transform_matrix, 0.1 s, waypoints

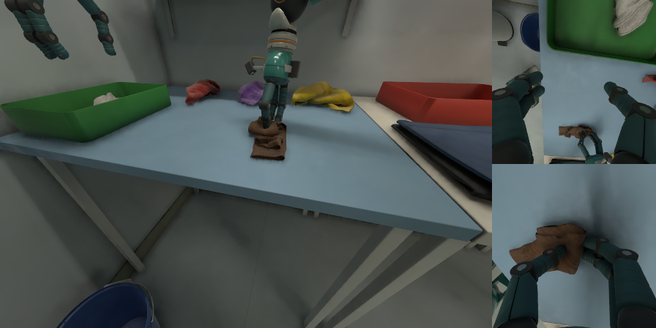R 537 -223 22, -14 16 -98, 65 -73 -22, 22, tips 0 -20 145, 12 20 146, -12 18 146. L 640 126 176, 1 0 -100, 87 -50 0, 90, tips 0 54 145, 12 -53 147, -12 -53 147. Base. Head -20 35. Camera 181 -30 175, 77 -28 -58, -34 -94 0
right matrix: 0.749 0.647 -0.143 0.537 0.662 -0.732 0.161 -0.223 0.000 -0.215 -0.977 0.022; gripper: 0.022; thumb: 0.000 -0.020 0.145; index: 0.012 0.020 0.146; middle: -0.012 0.018 0.146
left matrix: 0.496 0.868 0.007 0.640 0.868 -0.496 0.002 0.126 0.005 0.005 -1.000 0.176; gripper: 0.090; thumb: 0.000 0.054 0.145; index: 0.012 -0.053 0.147; middle: -0.012 -0.053 0.147
base: 0.000 0.000 0.000
head: -0.349 0.619

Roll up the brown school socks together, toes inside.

right matrix: 0.751 0.645 -0.139 0.534 0.660 -0.736 0.153 -0.220 -0.003 -0.207 -0.978 0.019; gripper: 0.014; thumb: 0.000 -0.016 0.145; index: 0.012 0.017 0.146; middle: -0.012 0.013 0.146
left matrix: 0.496 0.868 0.010 0.640 0.868 -0.496 0.002 0.125 0.007 0.008 -1.000 0.176
head: -0.336 0.614
